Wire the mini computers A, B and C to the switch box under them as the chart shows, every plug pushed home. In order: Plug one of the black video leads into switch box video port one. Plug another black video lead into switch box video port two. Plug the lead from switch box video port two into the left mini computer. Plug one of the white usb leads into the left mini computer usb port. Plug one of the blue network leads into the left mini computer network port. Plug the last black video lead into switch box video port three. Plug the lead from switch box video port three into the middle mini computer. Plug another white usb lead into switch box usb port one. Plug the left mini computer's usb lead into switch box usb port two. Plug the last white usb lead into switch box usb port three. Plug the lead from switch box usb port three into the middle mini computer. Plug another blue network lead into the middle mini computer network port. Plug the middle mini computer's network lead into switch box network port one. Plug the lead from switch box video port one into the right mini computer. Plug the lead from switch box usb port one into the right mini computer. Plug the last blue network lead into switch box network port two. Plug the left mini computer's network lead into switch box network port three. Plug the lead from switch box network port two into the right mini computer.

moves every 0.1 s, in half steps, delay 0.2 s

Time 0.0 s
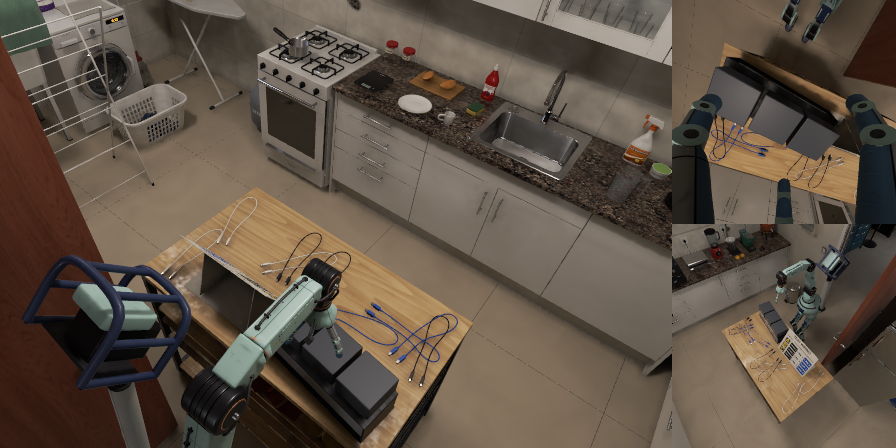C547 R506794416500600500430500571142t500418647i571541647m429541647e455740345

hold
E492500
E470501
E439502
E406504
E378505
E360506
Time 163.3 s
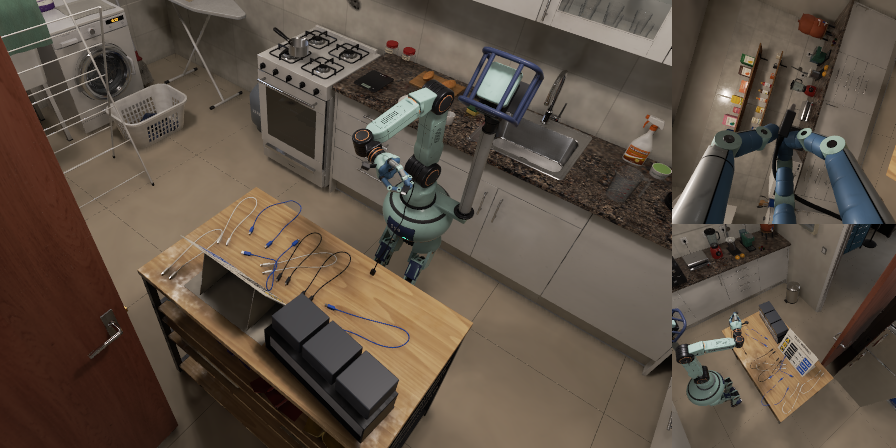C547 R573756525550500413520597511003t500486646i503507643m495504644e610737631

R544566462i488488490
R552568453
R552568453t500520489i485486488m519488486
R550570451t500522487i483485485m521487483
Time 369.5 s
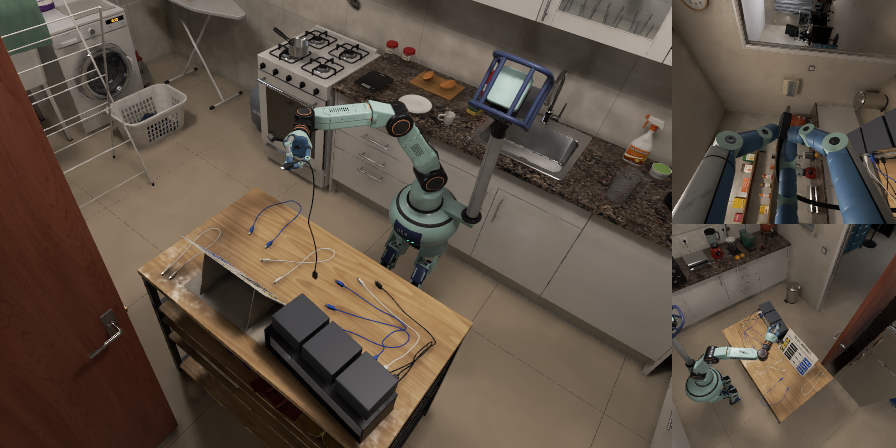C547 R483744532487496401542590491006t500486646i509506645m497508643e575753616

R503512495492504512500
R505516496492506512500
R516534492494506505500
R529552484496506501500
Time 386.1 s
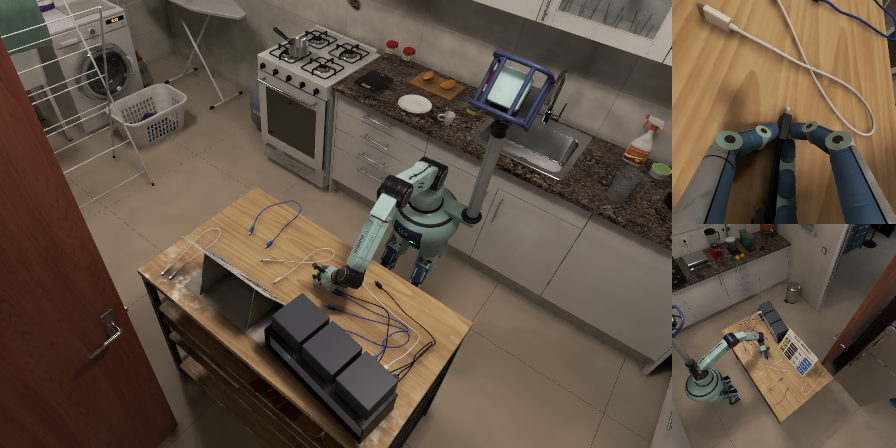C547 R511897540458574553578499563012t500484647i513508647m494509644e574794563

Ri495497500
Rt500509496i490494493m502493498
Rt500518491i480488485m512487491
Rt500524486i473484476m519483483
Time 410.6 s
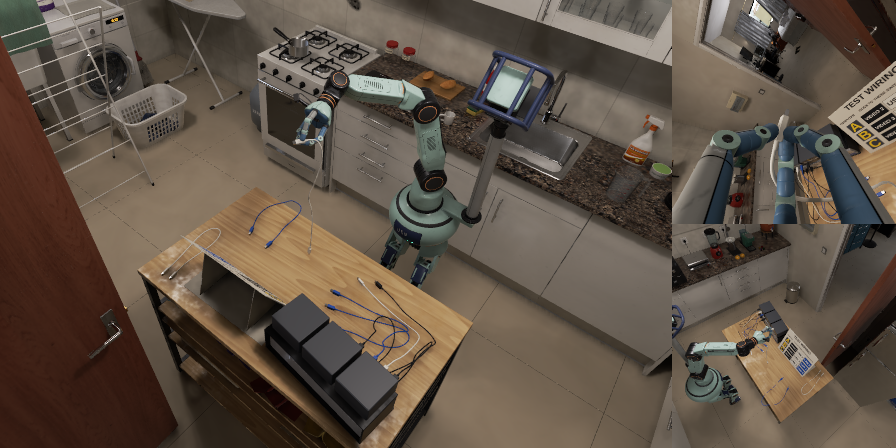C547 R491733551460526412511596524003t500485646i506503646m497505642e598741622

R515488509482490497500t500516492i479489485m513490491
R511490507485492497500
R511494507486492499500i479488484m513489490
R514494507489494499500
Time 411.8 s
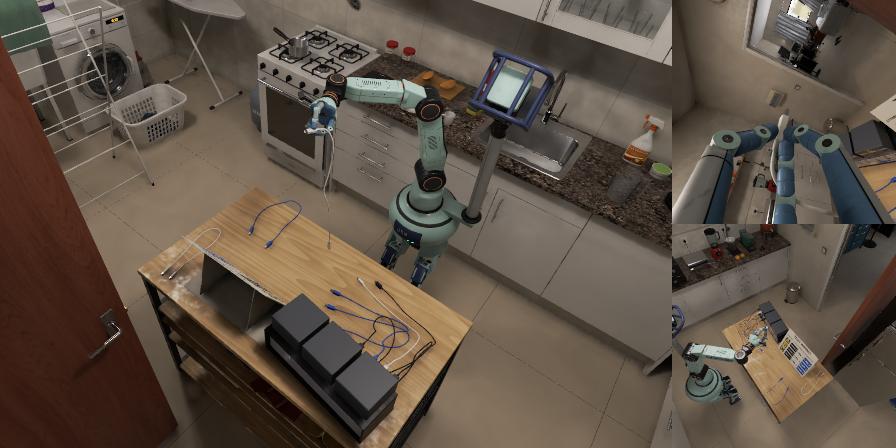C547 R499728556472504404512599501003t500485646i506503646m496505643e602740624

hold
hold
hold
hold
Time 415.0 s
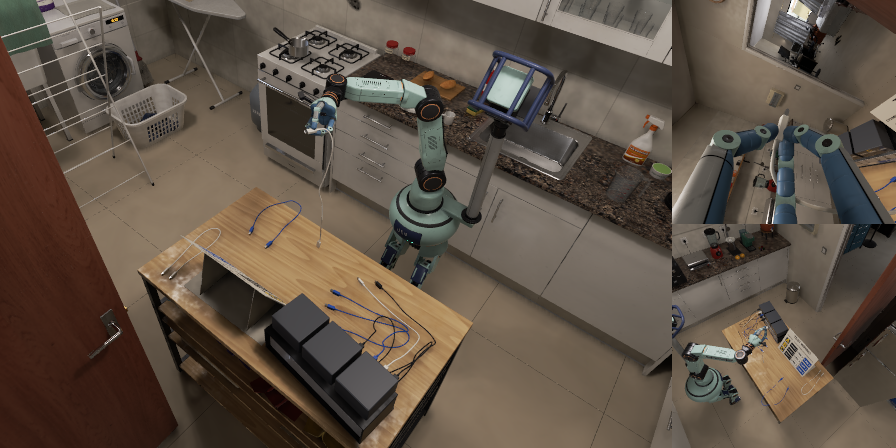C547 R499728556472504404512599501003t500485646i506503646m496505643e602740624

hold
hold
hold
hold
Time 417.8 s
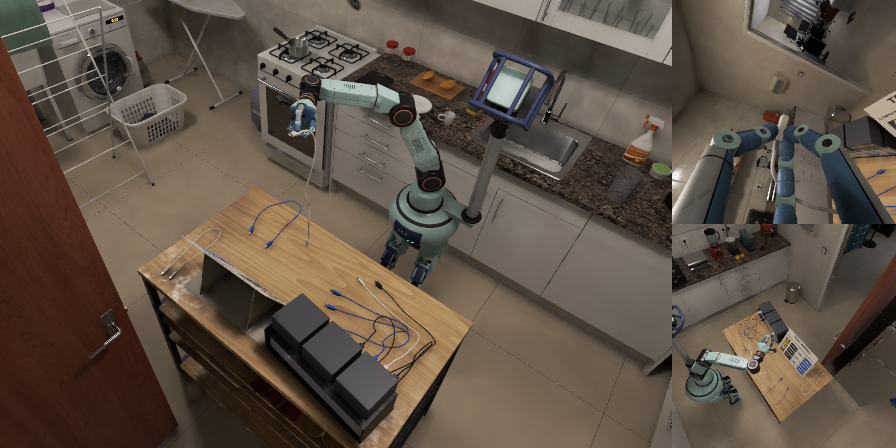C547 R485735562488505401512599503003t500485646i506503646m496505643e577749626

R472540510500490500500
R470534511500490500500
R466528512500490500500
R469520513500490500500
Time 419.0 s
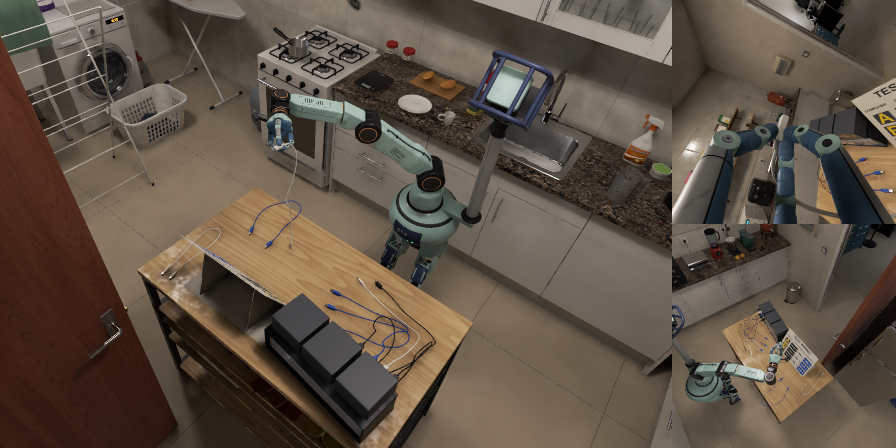C547 R471755566506504400512599505003t500485646i506503646m496505643e552770629

R546570452t500524486i471484475m521485482
R546570452
R547570451t500523486
R547570451500500500500
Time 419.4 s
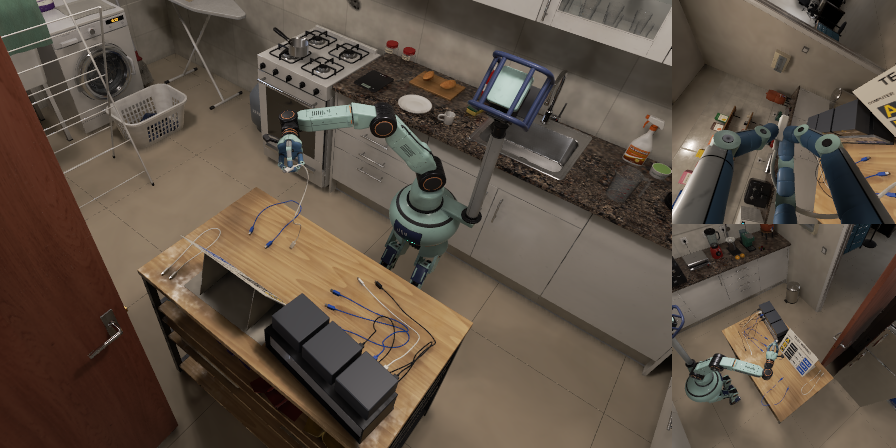C547 R480768557506503400512599504003t500485646i506503646m497505643e564759624

R546570452
R547568453
R546568452
R547568451
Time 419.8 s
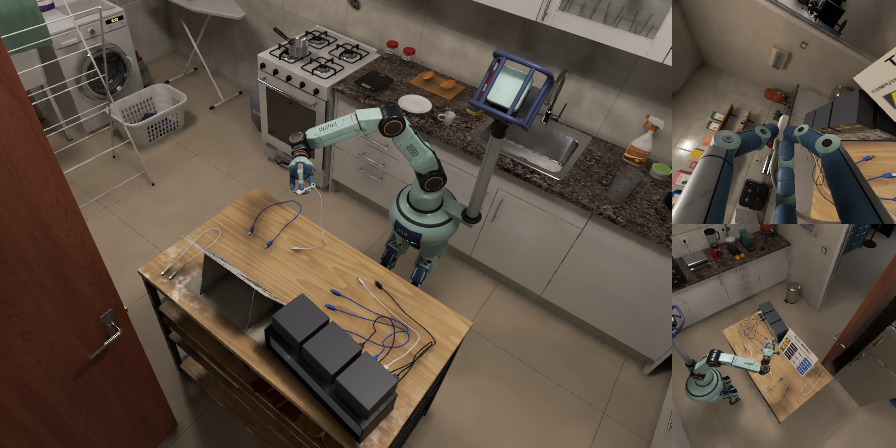C547 R491785545506503400512599504003t500485646i506503646m497505643e570755619

R547570451t500521488i474485478m518486485
R546568452t500522487i473485477m519486484
R546570449t500521488i474485478m518486485
R546570449t500516491i479488484m513489490
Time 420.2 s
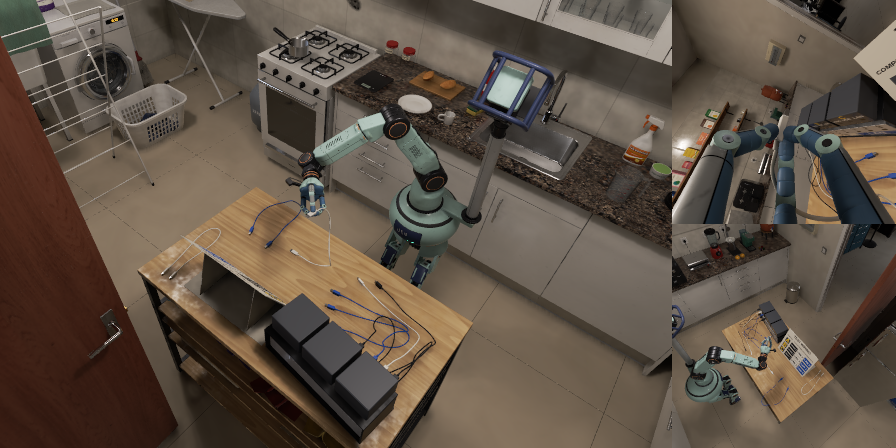C547 R502800534506504400512599504003t500485646i506503646m497505643e572755614

R546568452t500518491i477487483m514489489
R546570452500500500500t500517491i479488484m513489490
R545568450
R546570449
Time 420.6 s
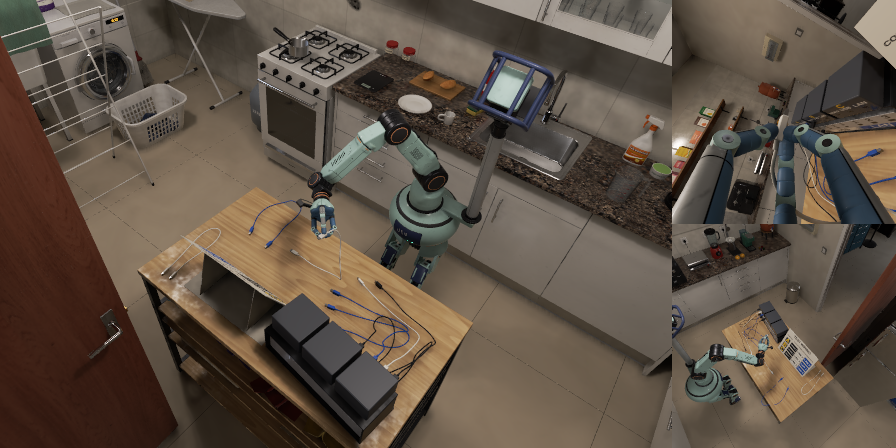C547 R512816523506504400512599505003t500485646i506503646m497505643e571757608

R545570450
R543568449
R542566447
R542570447
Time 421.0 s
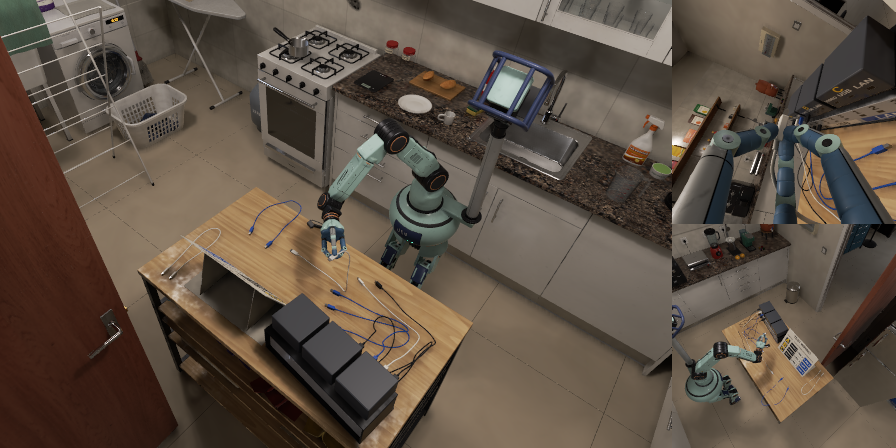C547 R522831512506504400512599505003t500485646i506503646m497505643e569762600

R539570444500500500500
R535568442
R534570441
R529568437t500519489i476487481m516488487
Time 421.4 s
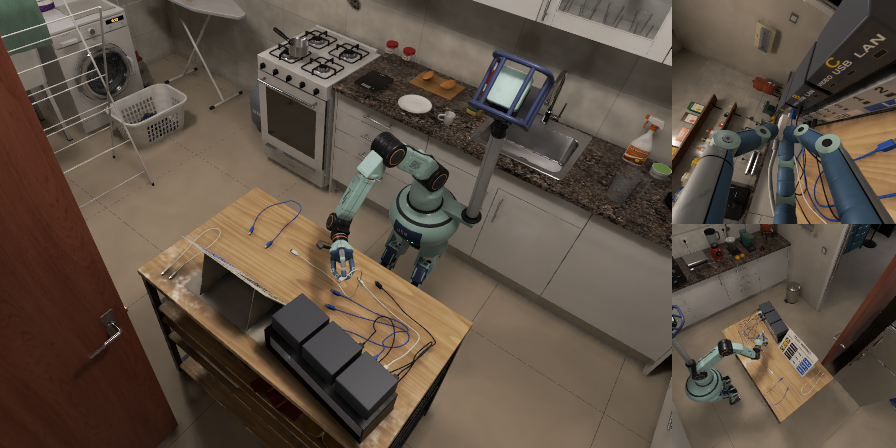C547 R532846501507504400512599505003t500485646i506503646m497505643e567770590

R522566435t500522488i473485478m518486485
R518568434t500524486i471484475m521485482
R514566432
R515566430
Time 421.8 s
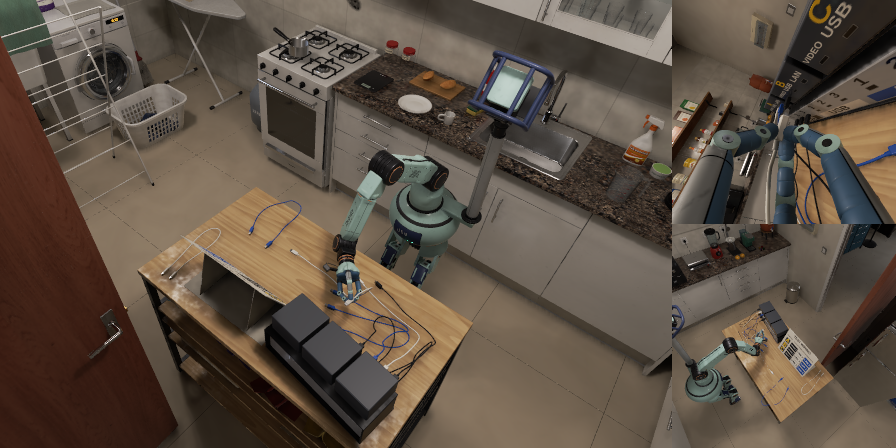C547 R538861487507504400512599505003t500485646i506503646m497505643e565782578

R517564432
R522564433
R529560432
R532550435
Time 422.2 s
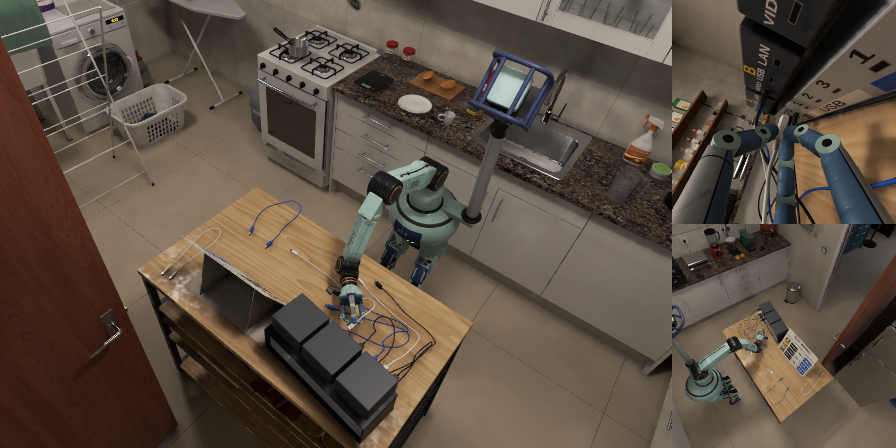C547 R542875472507504400511599505003t500485646i506503646m497505643e566797568

R533538442
R529522453
R520510465
R510504481t500521488i474485478m518487485
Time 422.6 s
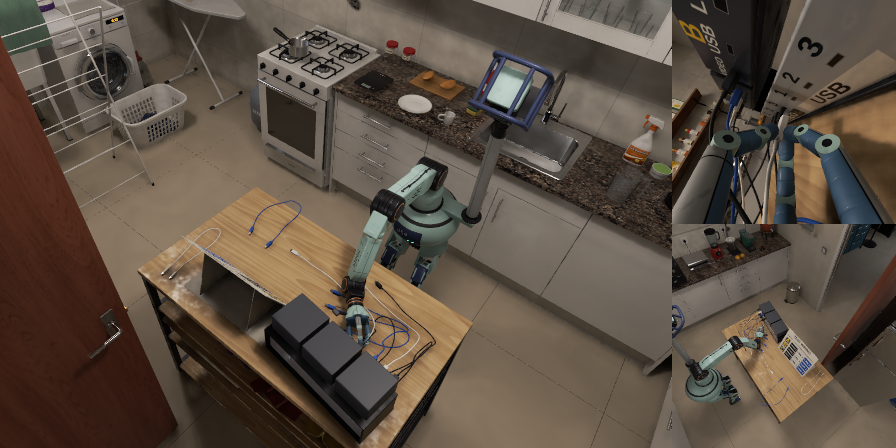C547 R549887458507504400511599505003t500485646i506503646m497505643e570810559

Rt500517491i479488484m513489490
hold
Rt500517491
R497498500
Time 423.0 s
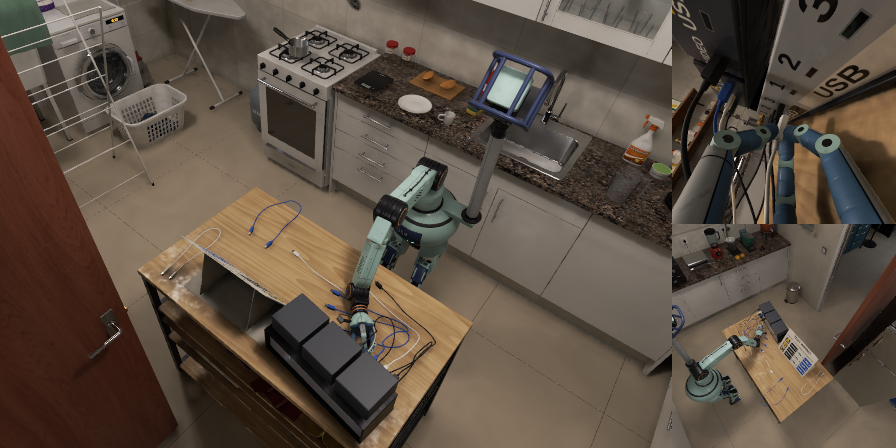C547 R552888453507505400511599505003t500485646i506503646m497505643e573813557

R488500489502500496500
R479502481502500493500
R479504481
R484502487
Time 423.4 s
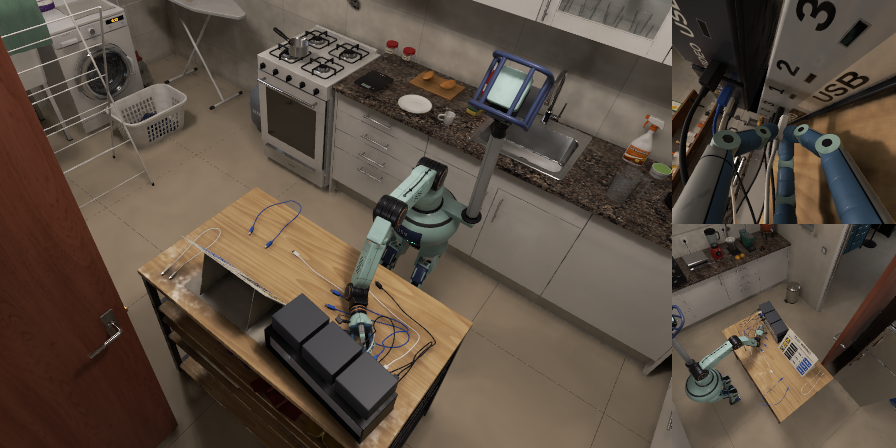C547 R550888452507505400513599506003t500485646i506503646m497505643e572814557

R491500492
R495500494
R495500494
R495500494
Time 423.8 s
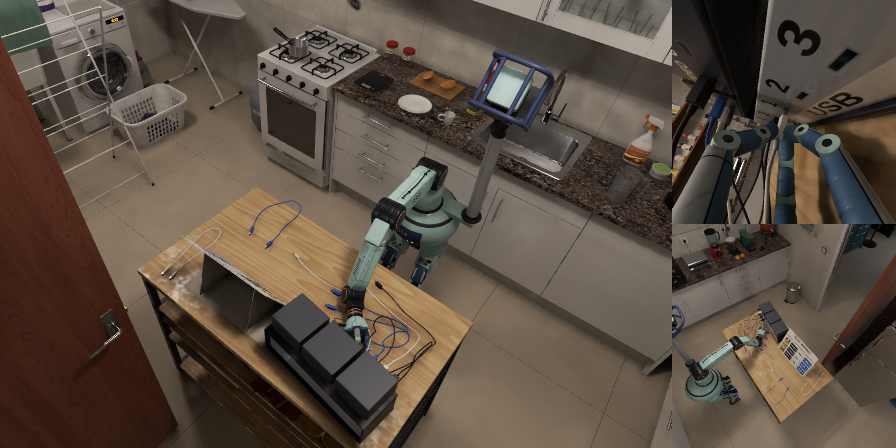C547 R547889449507505400514599506003t500485646i506503646m497505643e572817557

Rt500519489i476487481m516488487
Rt500521488i474485478m518486485
Rt500523486i471484475m521485482
hold
R496502495
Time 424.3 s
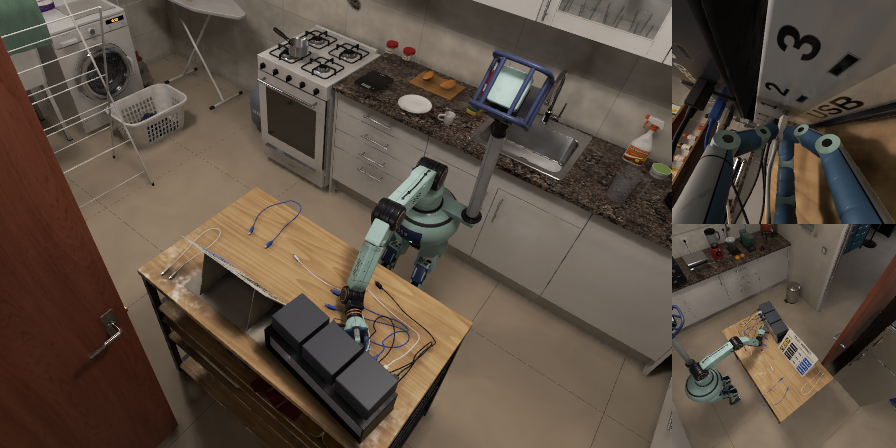C547 R546888449507505400514599506003t500485646i506503646m497505643e571817557

R495502494
R492502491
hold
R494500492
hold
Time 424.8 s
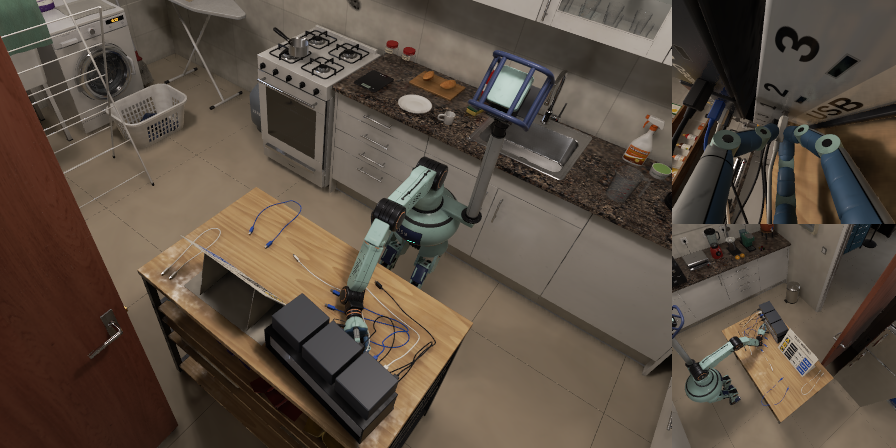C547 R546889448507505400514599506002t500485646i506503646m497505643e571818557

hold
R494500489
R493500485
R492500484
R490500485
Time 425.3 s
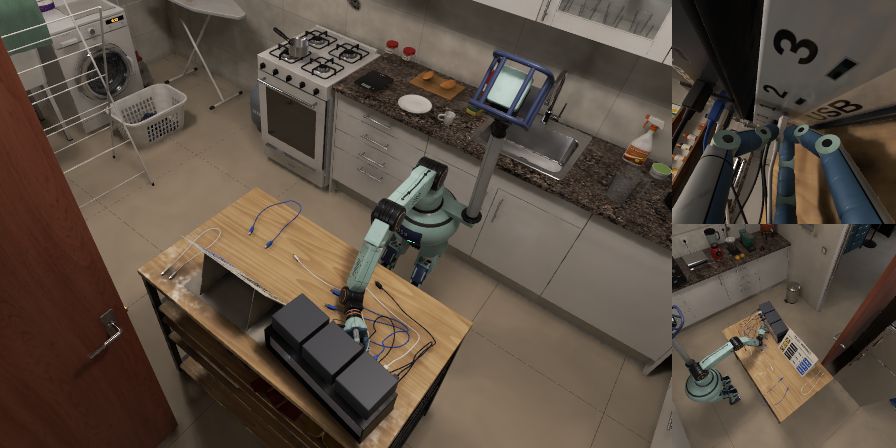C547 R546889448507505400514599506002t500486645i506503646m497505643e571819557

hold
R494500489
hold
hold
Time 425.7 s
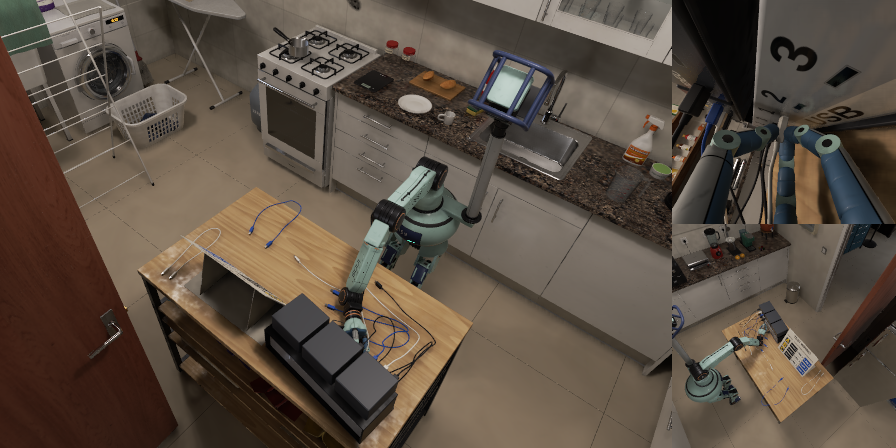C547 R545889447507505400514599506002t500486645i506504646m497506643e571819557

R496500493t500519489i475486479m517486485
R498500494t500505496i492495492m502495496
R500500497t500489500i513507499m483506502
R502498499t500484501i521512501m477510504
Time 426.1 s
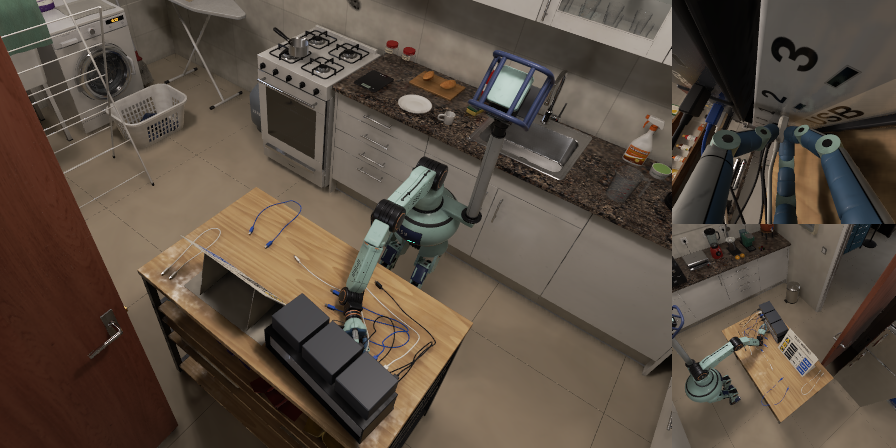C547 R545889447507505400514599506003t500485645i506504646m497506643e571819557

R503498500t500484502m479509505
R504500505t500492501
R504500507
R503498510t500501500i505502500m499501500
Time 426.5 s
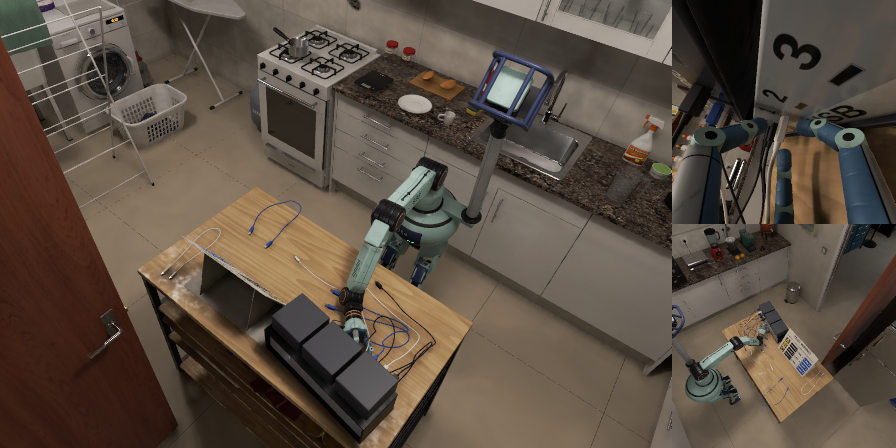C547 R546888447507505400514599506041t500469646i522513646m476514646e571819557

R503496523i502501500
R502494537
R499492540508500506500i499500500
R499492537517500514500
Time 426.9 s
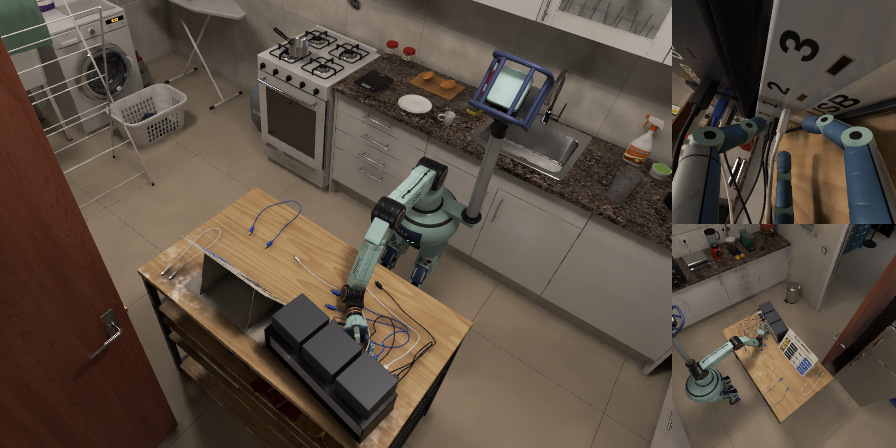C547 R546888450507505400514599506047t500469646i528516647m473515647e571816557

R499490537522500521500
R499490537525498524500
R500488531528498524500
R499486527529500526500
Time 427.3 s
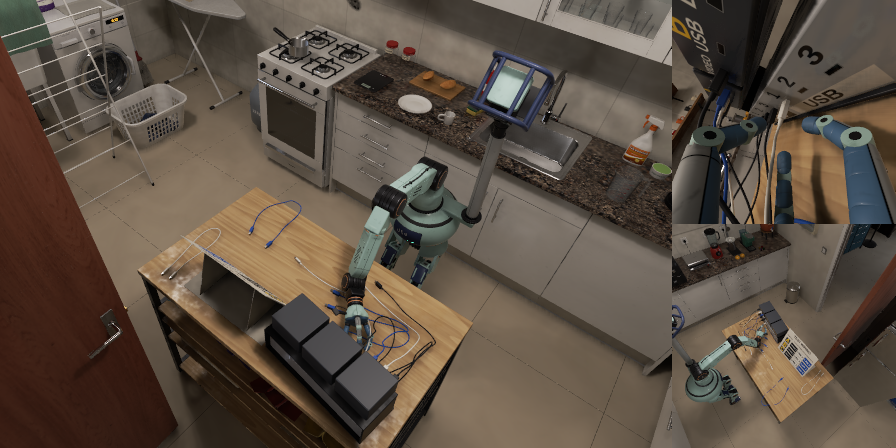C547 R546887459505516401505599516046t500469646i527516646m474516647e571804561

R501486523527500527500
R501484517528500524500
R502484512528500524500
R502484509529500526500
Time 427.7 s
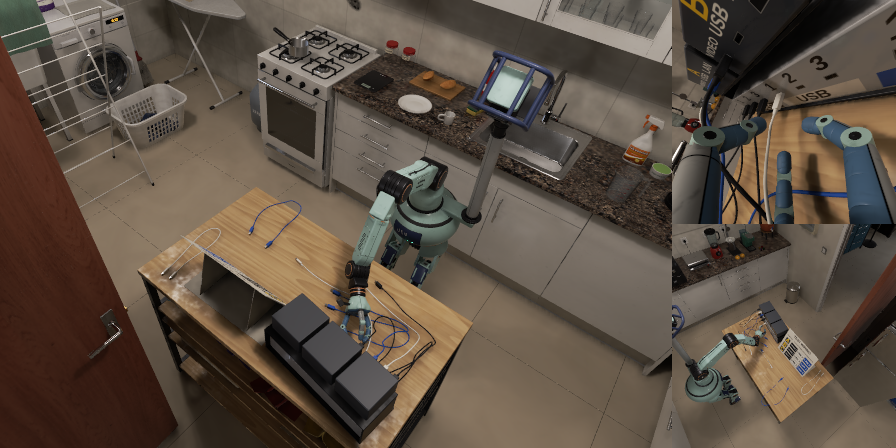C547 R546884465501536407486593535046t500469646i527516646m474516647e574791565

R503484503529502526500
R504482499528502524500
R505482496527500527500
R503482495527500527500
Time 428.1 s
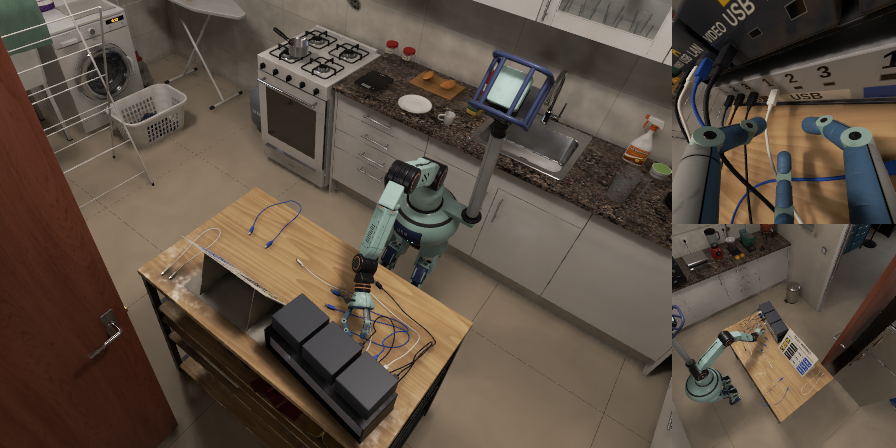C547 R546881468491556417468577555046t500469646i527516646m474516647e580781567

R504480492528502524500
R505480491528502524500
R507480489526500525500
R507482486526500525500
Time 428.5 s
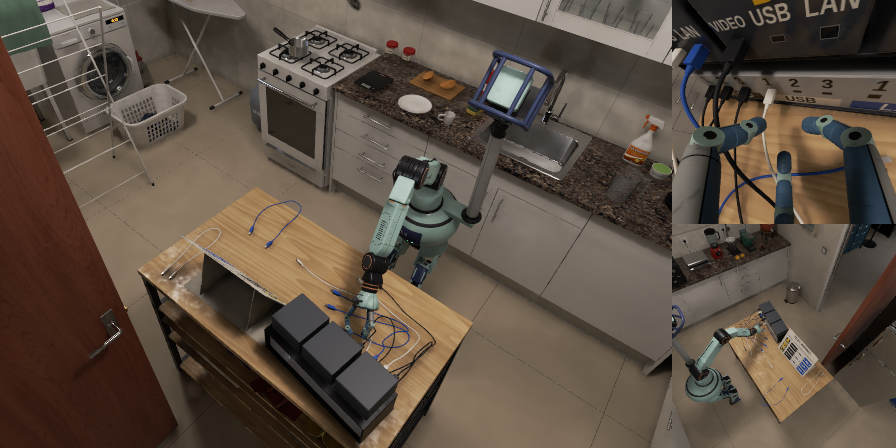C547 R546877467479568430455557569046t500469646i527516646m474516647e587775568

R505484488523502522500
R505486491520502518500
R503490495512500511500
hold
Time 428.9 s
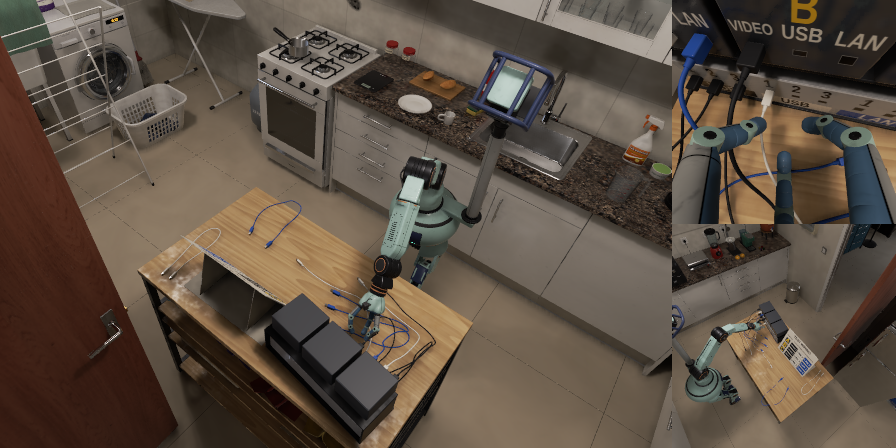C547 R547874465467575443447536577046t500469646i527516646m474516647e592774566

hold
hold
R502488512500506497500
R506478526502514496500
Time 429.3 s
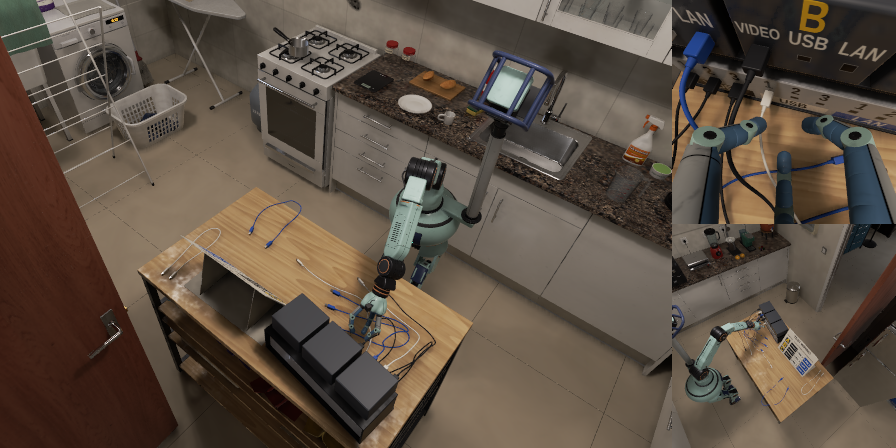C547 R548873465464576445446531578046t500469646i527516646m474516647e594774565

R511478538505524493500
R511490545507530489500
R510496544507534489500
R508502545508536491500
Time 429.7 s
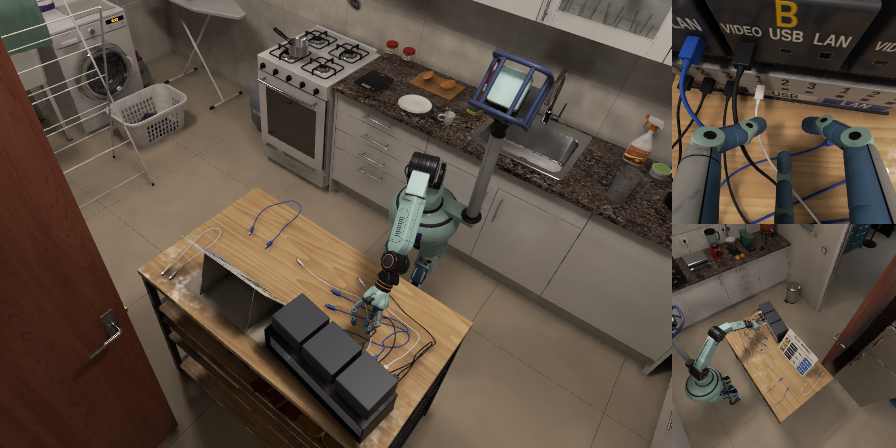C547 R549869471461578452458531585046t500469646i527516646m474516647e596770568

R510502544508536491500
R510504544508538491500
R509506542509536492500
R509508542509536492500
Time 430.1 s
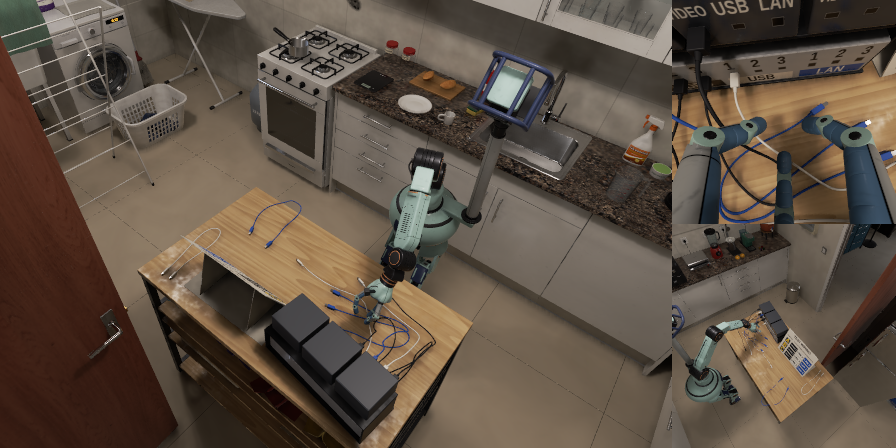C547 R551869481456583467484529594046t500469646i527516646m474516647e599766570

R509508542509538495500
R507508541509538495500
R509510539509536495500
R509512539509536495500
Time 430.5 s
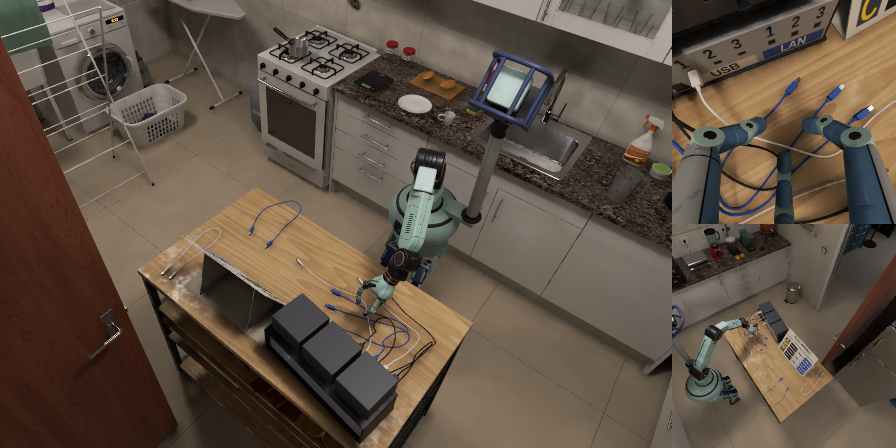C547 R553871491453587485513523596046t500469646i527516646m474516647e601766569

R507512541510538497500
R506512539510536500500
R506514539510536500500
R508514538510536500500
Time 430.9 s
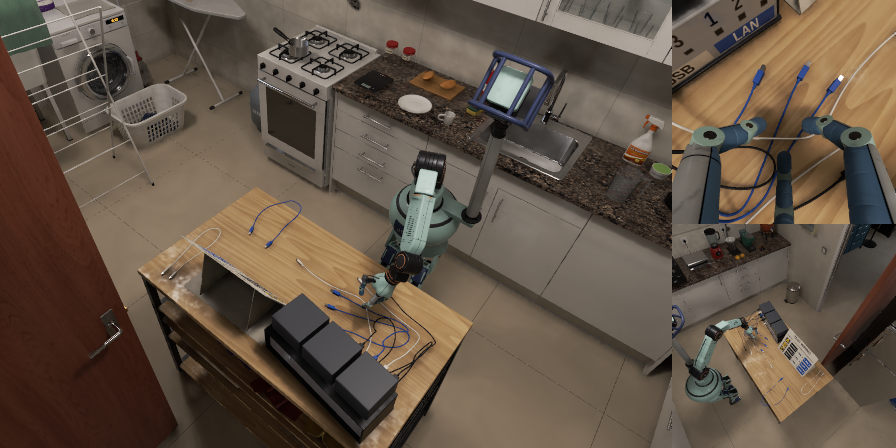C547 R554873501453588504539517590046t500469646i527516646m474516647e601767568

R507516541513538500500
R506516539514536501500
R506518539513534503500
R509520539513536503500
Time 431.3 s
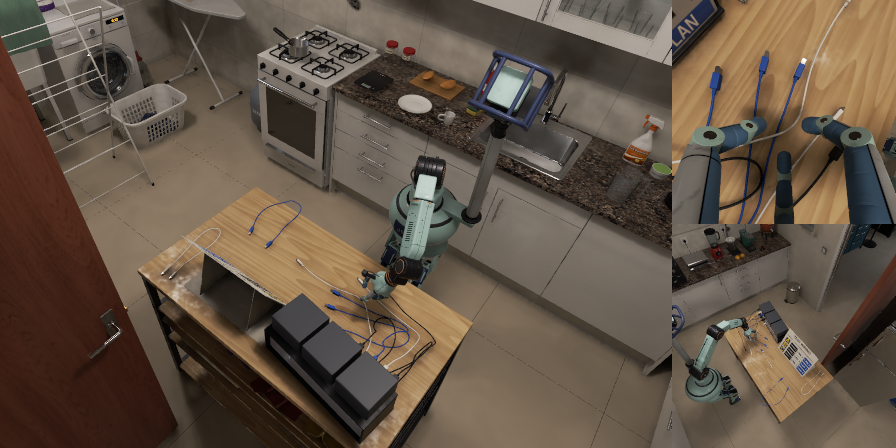C547 R556876510457587524562510577046t500469646i527516646m474516647e601771565

R507522541515536503500
R506524539515534503500
R505526537515530503500
R505528535515526503500
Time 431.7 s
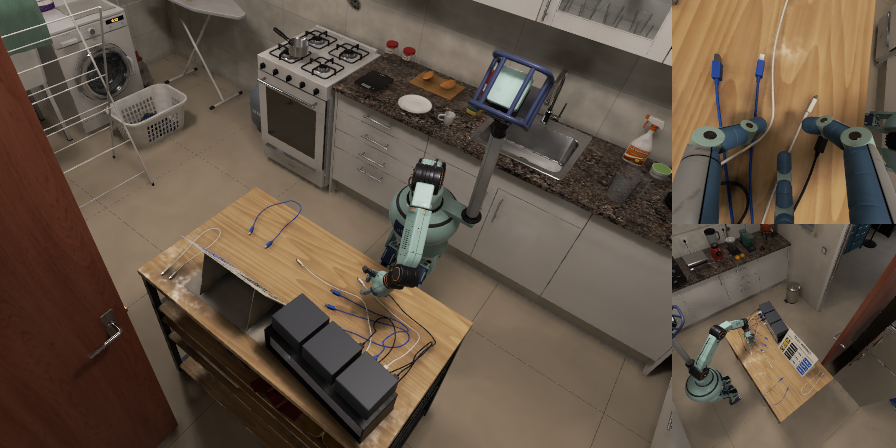C547 R558879518462583540579506562046t500469646i527516646m474516647e599776561

R504532527514518501500
R502530519510510500500
R502520512
hold
